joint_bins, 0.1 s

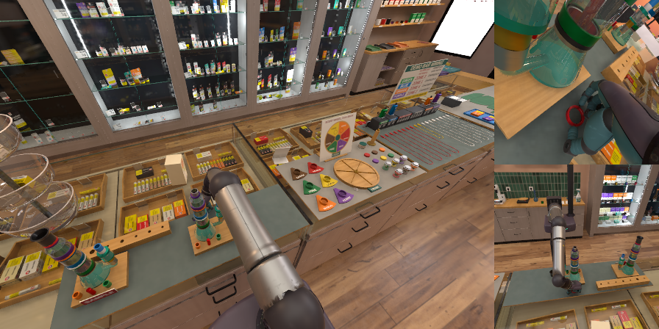R joints -2 85 -10 42 -134 -75 47, 634 86 -1, 0 0 -100, -38 92 0, 26, tips 16 18 107, 17 75 107, 6 43 74, -10 40 66, -21 39 60. Torso joints 933. Base. Camera 21 120 866, 68 -31 -67, -41 -91 0

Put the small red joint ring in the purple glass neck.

128 129 128 128 128 128 128 50 128 128 128 128 128 128 128 128 128 128 128 128 128 128 128 128 128 128 128
